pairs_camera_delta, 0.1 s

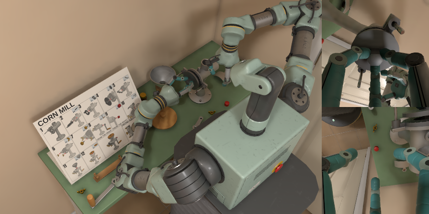R 252 -127 1355, -1 62 79, -1 -79 62, 68, tips 0 -42 146, 37 21 146, -36 21 147. L 117 -105 1437, 74 -53 41, -59 -81 2, 17, tips 0 16 146, 15 -9 146, -14 -8 146. Base. Camera 1227, 0 -62 -79

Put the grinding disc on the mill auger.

R: position x=+0 y=+0 z=+0 grip=-1 thumb thumb_x=+0 thumb_y=+0 thumb_z=+0 index index_x=+0 index_y=+0 index_z=+0 middle middle_x=+0 middle_y=+0 middle_z=-1 | L: position x=+6 y=-4 z=+2 rotation rx=+0.1 ry=+0.1 rz=-0.1 grip=+1 thumb thumb_x=+0 thumb_y=-27 thumb_z=-17 index index_x=-33 index_y=+20 index_z=-27 middle middle_x=+31 middle_y=+21 middle_z=-26 | base forward=+0 left=+0 turn_left=+0.0
